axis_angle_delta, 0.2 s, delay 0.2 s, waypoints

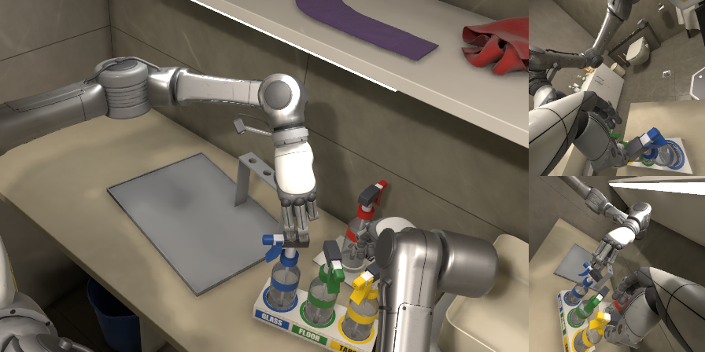R 616 -308 306, 17 16 -97, 37 90 21, 48, tips 13 19 134, 25 83 135, 7 83 135, -11 44 71. L 602 -134 281, 20 -13 -97, 57 82 0, 47, tips 13 -19 134, 26 -82 135, 7 -82 136, -11 -43 71. Base. Camera 29 -606 976, 55 55 -63, 76 -65 10

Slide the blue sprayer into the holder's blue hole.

right position: -4.5 -0.4 0.5; rotation: 0.59 0.25 -0.76 11.4; gripper: 4.9; thumb: -0.1 0.0 0.0; index: 0.0 0.0 0.0; middle: 0.0 0.0 0.0; ring: 0.0 0.0 -0.1
left position: -6.8 -4.0 -0.3; rotation: -0.61 -0.79 -0.07 0.5; gripper: 5.0; thumb: 0.0 0.1 0.0; index: 0.0 -0.1 0.0; middle: 0.0 -0.1 0.0; ring: -0.1 0.0 -0.1
base: 0.0 0.0 0.0
